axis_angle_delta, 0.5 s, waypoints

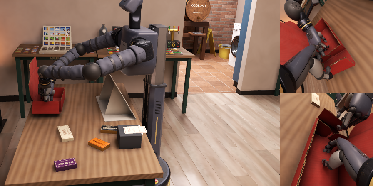R 562 -105 16, 0 -1 -100, 46 89 0, 27, tips 12 24 123, 23 64 124, 6 69 124, -10 41 60, -22 40 54. L 587 18 86, 14 11 -98, 16 98 13, 28, tips 17 -18 106, 16 -78 108, 6 -44 75, -10 -40 66, -21 -39 60. Base. Camera 677 1773 790, -34 -87 -35, -94 34 5

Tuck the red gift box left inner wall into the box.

right position: -0.3 -0.1 -1.8; rotation: 0.69 0.68 0.26 0.8; gripper: 3.3; thumb: 0.3 -0.1 0.1; index: 0.1 0.7 0.1; middle: 0.0 0.1 0.1; ring: 0.0 -0.1 0.3; little: 0.1 -0.1 0.3
left position: 0.2 -0.6 -0.2; rotation: 0.92 0.39 0.00 2.0; gripper: 2.9; thumb: -0.1 0.3 0.0; index: 0.0 0.0 0.0; middle: 0.0 0.1 0.0; ring: 0.0 0.0 0.1; little: 0.0 0.0 0.1
base: 0.0 0.0 0.0
